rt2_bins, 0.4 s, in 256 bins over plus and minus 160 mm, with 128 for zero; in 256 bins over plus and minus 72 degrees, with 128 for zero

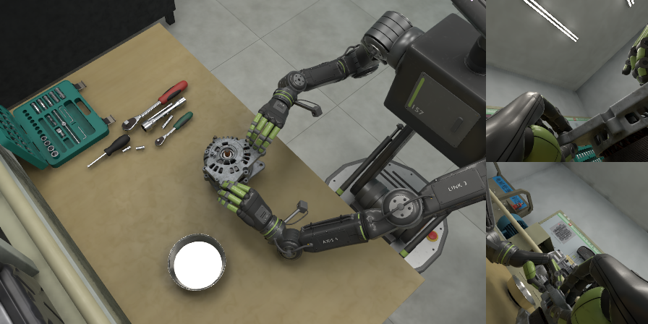R 417 -280 874, 85 17 -49, 39 42 82, 15, tips 20 29 124, 21 63 125, 4 55 125, -12 54 120, -28 83 109. L 559 -246 871, 23 -95 -19, -8 18 -98, 9, tips 14 -34 123, 17 -58 125, 4 -59 125, -12 -54 121, -28 -56 109. Camera 855 181 1968, -30 -37 -88, -76 65 -1

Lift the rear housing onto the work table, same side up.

0 128 128 130 128 128 128 253 128 130 126 128 126 127 128 127 127 128 126 127 129 126 128 127 128 129 128 128 128 254 128 128 128 128 128 128 128 128 128 128 128 128 128 128 128
